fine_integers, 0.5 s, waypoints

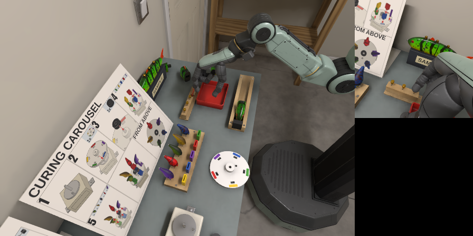R 613 160 104, 4 34 -94, 100 -5 2, 28, tips 20 23 149, 19 89 150, 8 52 89, -13 48 80. Base. Camera 507 693 669, 24 -55 -80, -94 -32 -6
61277,15965,10403,-20884,-19934,-3924,2822,1957,2307,14856,1939,8875,14983,791,5204,8920,-1342,4840,7990,0,0,0

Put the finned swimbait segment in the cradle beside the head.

64590,11998,10400,-25869,-13268,-5591,2808,1973,2380,14840,1952,8766,15019,830,5153,8867,-1339,4840,8001,-2,0,1
